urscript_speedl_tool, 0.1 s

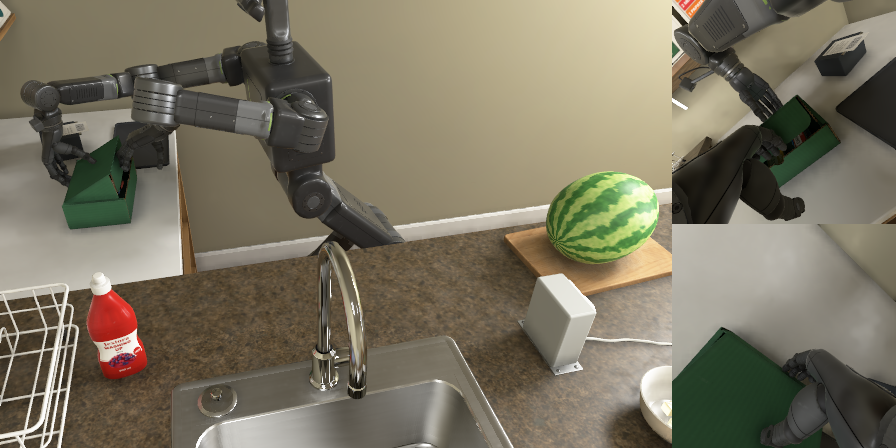R -689 804 1336, 62 77 13, -75 64 -16, 83, tips 15 -3 124, 21 96 126, 4 96 125, -13 97 121, -27 96 107. L -524 801 1375, -13 99 -2, 98 13 15, 71, tips 15 -4 124, 21 -90 125, 4 -89 126, -12 -90 121, -28 -92 108. Base. Camera 1740, 1 59 81, 100 -2 0

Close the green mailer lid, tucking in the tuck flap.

speedl(in_tool([0.000, 0.000, 0.000, -0.17, -0.04, 0.03]), a=5) # right
rq_move(36) # right
set_thumb([0.000, 0.000, 0.000]) # right
set_index([0.000, 0.000, 0.000]) # right
set_middle([0.000, 0.000, 0.000]) # right
set_ring([0.000, 0.000, 0.000]) # right
set_little([0.000, 0.000, 0.000]) # right
speedl(in_tool([0.007, 0.008, 0.008, 0.28, -0.02, 0.00]), a=5) # left
rq_move(57) # left
set_thumb([0.000, 0.000, 0.000]) # left
set_index([0.000, 0.000, 0.000]) # left
set_middle([0.000, 0.000, 0.000]) # left
set_ring([0.000, 0.000, 0.000]) # left
set_little([0.000, 0.000, 0.000]) # left
set_base([0.000, 0.000, 0.00])
